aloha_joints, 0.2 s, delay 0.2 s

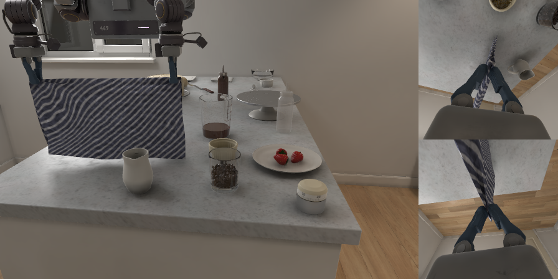R joints 120 -8 2 67 -5 -53 -79, 510 -152 248, 0 0 -100, 100 1 0, 3. L joints 112 15 39 59 60 -41 46, 504 242 246, 0 0 -100, 100 2 0, 3. Torso joints 700. Base. Camera 1352 360 387, -93 -2 -36, -2 100 -1
[1.950, 0.265, 0.679, 1.030, 1.047, -0.707, 0.808, 0.04, 2.102, -0.147, 0.027, 1.174, -0.087, -0.917, -1.376, 0.04, 0.700, 0.000, 0.000, 0.000]

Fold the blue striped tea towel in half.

[2.008, 0.620, 0.822, 1.735, 1.039, -0.274, 1.072, 0.08, 2.282, -0.181, 0.076, 1.774, -0.068, -0.493, -1.366, 0.08, 0.699, 0.000, 0.000, 0.000]
